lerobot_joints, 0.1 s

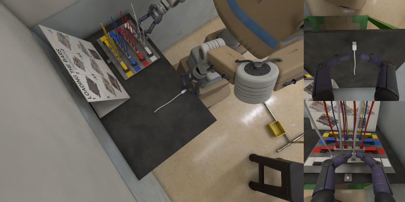R joints -18 10 -4 115 -6 -29 99, 437 -256 77, 89 15 -42, 17 -99 1, 7, tips 0 -13 145, 0 10 146. L joints 93 7 -124 109 -63 -20 113, 346 146 51, 21 5 -98, -22 98 0, 19, tips 0 18 130, 0 -17 131. Torso joints 531. Base. Camera 629 321 860, -11 -22 -97, -91 42 0
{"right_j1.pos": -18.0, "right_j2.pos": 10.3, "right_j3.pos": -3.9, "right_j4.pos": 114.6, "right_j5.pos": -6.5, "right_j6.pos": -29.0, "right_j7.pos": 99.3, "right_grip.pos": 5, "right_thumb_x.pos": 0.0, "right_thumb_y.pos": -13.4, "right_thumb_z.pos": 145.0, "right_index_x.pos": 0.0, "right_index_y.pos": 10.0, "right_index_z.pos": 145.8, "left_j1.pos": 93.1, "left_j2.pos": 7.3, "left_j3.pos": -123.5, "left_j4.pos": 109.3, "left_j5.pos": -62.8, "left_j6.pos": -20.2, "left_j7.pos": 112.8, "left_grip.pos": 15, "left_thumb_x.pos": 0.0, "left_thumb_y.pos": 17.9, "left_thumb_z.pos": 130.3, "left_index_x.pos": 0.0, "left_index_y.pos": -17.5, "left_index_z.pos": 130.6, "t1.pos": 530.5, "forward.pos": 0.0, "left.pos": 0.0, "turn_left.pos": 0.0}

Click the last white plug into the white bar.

{"right_j1.pos": -16.4, "right_j2.pos": 9.6, "right_j3.pos": -4.3, "right_j4.pos": 111.3, "right_j5.pos": -6.0, "right_j6.pos": -27.3, "right_j7.pos": 98.4, "right_grip.pos": 0, "right_thumb_x.pos": 0.0, "right_thumb_y.pos": 11.1, "right_thumb_z.pos": 132.2, "right_index_x.pos": 0.0, "right_index_y.pos": -24.4, "right_index_z.pos": 123.4, "left_j1.pos": 89.9, "left_j2.pos": 6.7, "left_j3.pos": -124.9, "left_j4.pos": 106.2, "left_j5.pos": -61.1, "left_j6.pos": -22.4, "left_j7.pos": 110.9, "left_grip.pos": 15, "left_thumb_x.pos": 0.0, "left_thumb_y.pos": 18.4, "left_thumb_z.pos": 130.3, "left_index_x.pos": 0.0, "left_index_y.pos": -17.5, "left_index_z.pos": 130.6, "t1.pos": 530.6, "forward.pos": 0.0, "left.pos": -0.1, "turn_left.pos": 0.0}
